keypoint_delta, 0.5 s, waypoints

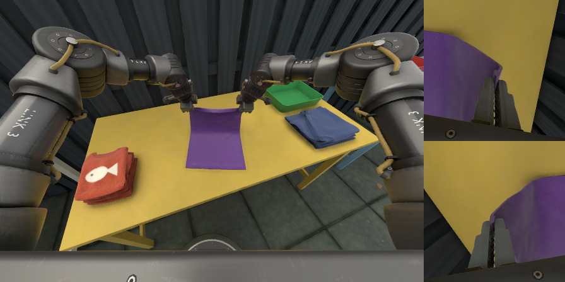R 153 450 607, -6 85 52, -2 52 -86, 4. L -106 450 611, 8 85 52, 1 -52 85, 4. Base. Camera 1419, 0 76 65, 100 0 0

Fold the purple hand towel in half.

R499502437499500499499496507 L498502438500500499500496507 B499500500
